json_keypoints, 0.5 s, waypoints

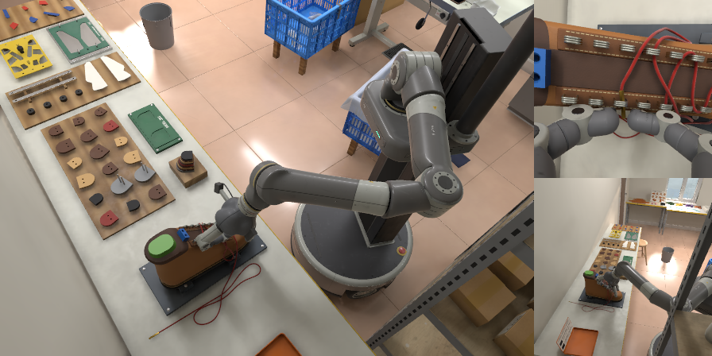R 709 314 164, 57 7 -82, -72 -43 -54, 7, tips 0 -16 157, 30 124 157, 0 14 160, -30 124 157. Base. Camera 701 771 1128, -16 -55 -82, -98 21 5
{"arm": {"points": [640.2, 305.8, 261.9, 718.4, 319.8, 170.9, 698.9, 308.2, 156.4], "thumb": [0.0, -16.0, 156.8], "index": [30.3, 124.4, 157.3], "middle": [0.0, 14.3, 159.9], "ring": [-30.3, 124.4, 156.9]}, "base": [0.0, 0.0, 0.000]}

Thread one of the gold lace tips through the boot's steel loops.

{"arm": {"points": [640.9, 305.8, 260.8, 716.7, 317.8, 168.0, 702.0, 309.3, 157.1], "thumb": [0.0, -9.9, 158.1], "index": [30.3, 124.7, 157.0], "middle": [0.0, 6.6, 160.0], "ring": [-30.3, 124.7, 156.7]}, "base": [0.1, 0.0, -0.001]}
